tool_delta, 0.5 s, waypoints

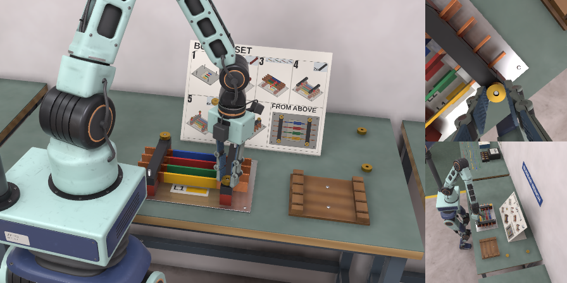R 63 771 1023, 0 100 0, 80 0 -60, 28. Base. Camera 860, 2 55 84, 100 -3 0

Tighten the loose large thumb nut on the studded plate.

R498503501499500559512 B500500500
